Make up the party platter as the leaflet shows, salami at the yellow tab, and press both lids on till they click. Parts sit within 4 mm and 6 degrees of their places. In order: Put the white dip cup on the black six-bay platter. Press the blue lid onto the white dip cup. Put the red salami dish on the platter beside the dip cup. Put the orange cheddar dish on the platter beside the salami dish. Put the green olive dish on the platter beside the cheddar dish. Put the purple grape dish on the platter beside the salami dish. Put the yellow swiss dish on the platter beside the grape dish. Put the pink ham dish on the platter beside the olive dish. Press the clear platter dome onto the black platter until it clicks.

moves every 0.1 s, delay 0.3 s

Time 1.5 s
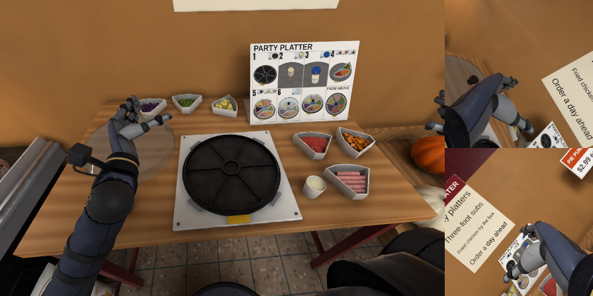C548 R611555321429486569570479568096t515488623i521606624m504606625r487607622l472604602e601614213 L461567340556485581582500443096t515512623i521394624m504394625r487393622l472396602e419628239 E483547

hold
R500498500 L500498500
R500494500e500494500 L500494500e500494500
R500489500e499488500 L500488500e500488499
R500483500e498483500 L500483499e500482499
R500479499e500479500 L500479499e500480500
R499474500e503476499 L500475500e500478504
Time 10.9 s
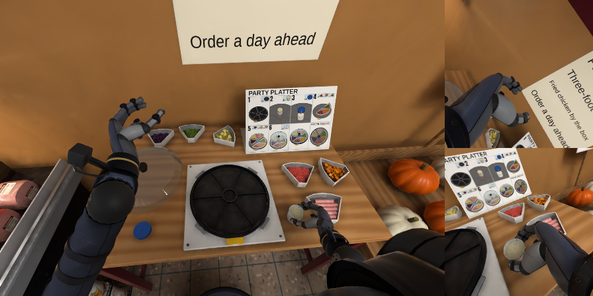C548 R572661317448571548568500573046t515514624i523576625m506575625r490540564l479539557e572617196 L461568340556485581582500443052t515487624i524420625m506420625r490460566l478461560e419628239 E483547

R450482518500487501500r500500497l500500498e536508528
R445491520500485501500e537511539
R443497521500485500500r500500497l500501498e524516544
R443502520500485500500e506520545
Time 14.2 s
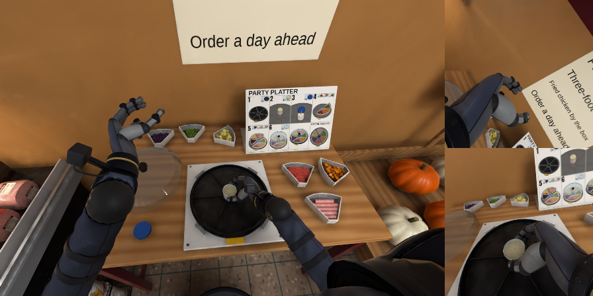C548 R514661338431570516523500597050t515512625i524578626m506576626r490543556l478542551e582632237 L461567340556485581582500443052t515487624i524420625m506420625r490460566l478461560e419628239 E483547

Rt500499500r500498507l500499504
R500496500t500501500r500499504l500499502 L497502499499499501500
R500489499r500500504l501497504 L492506496498499501500
R494478497500497498500r500500502l501498503 L483512492496497503500
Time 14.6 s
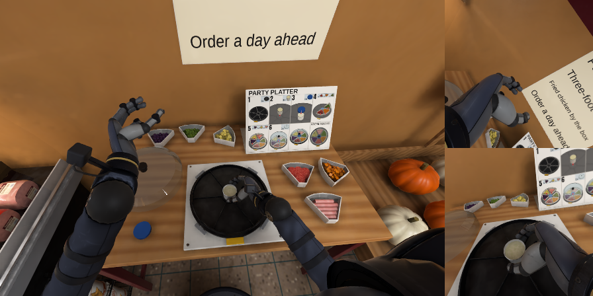C548 R514661338431570516523500597062t515507625i524585626m506584626r490542559l478541554e582632237 L461567340556485581582500443052t515487624i524420625m506420625r490460566l478461560e419628239 E483547

R484466495500492496500t500499500i500502500m500502500r500500502 L473519488493495505500
R471464491499484492500t500495500i500506500m500506500r500500502l500500501 L464526484490494505500e471492470
R458472486499477488500r500500502l500500501 L459529482489493506500e467488465
R448484482501472486500r500499501 L458530482488493507500e470486463
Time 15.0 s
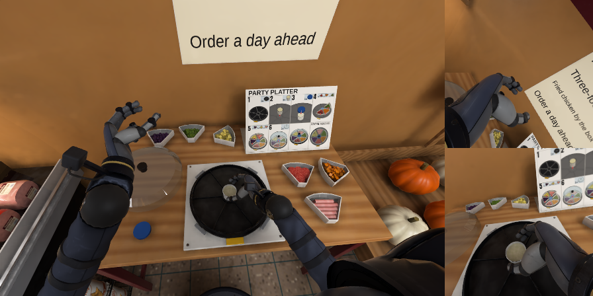C548 R512653337432572514520500598062t515508625i524585626m506585626r490541564l479538558e582632240 L455572338554491584584500446052t515487624i524420625m506420625r490460566l478461560e413627233 E483547

R444493480502469485500r500499501l500501501 L458531483488493506500e473484464
R443497479503468485500 L458531482488493505500e475481465
R442498479505468485500 L458531482488492505500e477479466
R441499478508469486500 L458530482487492505500
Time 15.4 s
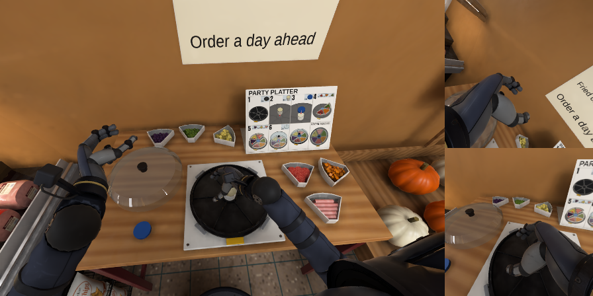C548 R493644330445583491483499599072t514503625i524591626m506591626r490541566l479538559e579633263 L437585330545511589589500455052t515487624i524420625m506420625r490460566l478461560e400621217 E483547

R441499477509469488500 L458530482487492505500
R441500476511468489500e458482544 L458531482487493505500e482475474
R442502476512468490500e457478540 L458531482487493504500e482473477
R445510477512470492500e454482525 L458530483487492504500e485475481
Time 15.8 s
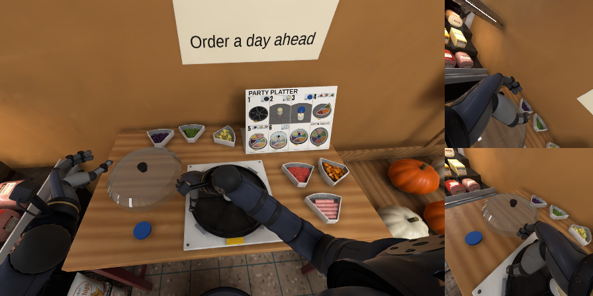C548 R468644320473594480439500580073t514503625i524591626m506591626r490540566l478539559e562630282 L418600322533531589594499465052t515487624i524420625m506420625r490460566l478461560e390612202 E483547

R447519477512472494500 L458531483487492504500e488477485
R457527481511477496500 L461529484487493503500e489478488
R470531486508484499500 L464526485488493502500e491482492
R484527492504491500500 L473520488491495502500e493487495
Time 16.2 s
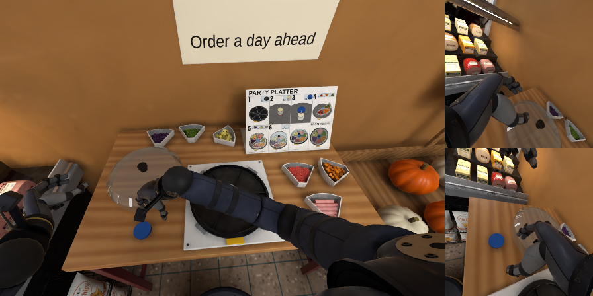C548 R444647310496599490410500543073t515503625i524591626m506591626r490540566l478539559e542621295 L399614314521550584597500476052t515487624i524420625m506420625r490460566l478461560e384600193 E483547

R494518497 L483513493494497501500e496492498
R499509500 L492507497497498500500e498496500
R500504500500500501500 Le499499500
R500501500 L500500499
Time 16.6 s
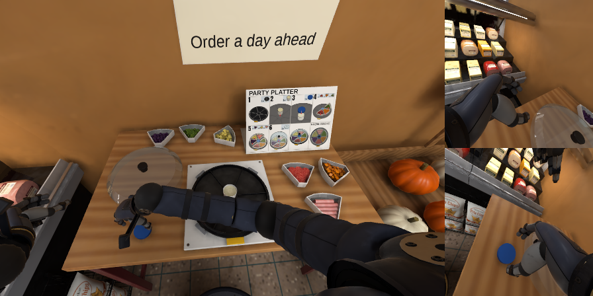C548 R433658306501600500403501523073t515503625i524591626m506591626r490540566l478539559e536620294 L384625309512563577599500484052t515487624i524420625m506420625r490460566l478461560e381593191 E483547

hold
hold
R500502500
R501506501
